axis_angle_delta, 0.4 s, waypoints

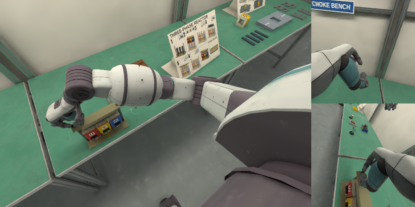R 540 78 937, 0 0 -100, 50 86 0, 0, tips 23 43 135, 27 70 136, 9 56 87. L 758 480 1145, 52 -52 -67, -84 -43 -32, 18, tips 24 -31 134, 25 -86 135, 8 -54 93. Base. Camera 128 -41 1500, 45 -32 -83, -58 -82 0

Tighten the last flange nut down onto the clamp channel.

right position: 0.0 0.0 0.0; gripper: 0.7; thumb: -0.1 -0.5 -0.2; index: 0.2 0.5 -0.1; middle: 0.0 0.0 -0.1
left position: 0.0 0.0 0.0; rotation: 0.39 0.76 -0.51 0.1; gripper: 1.8; thumb: 0.0 0.1 0.0; index: 0.0 0.0 0.0; middle: 0.0 0.0 0.0
base: 0.0 0.0 0.0
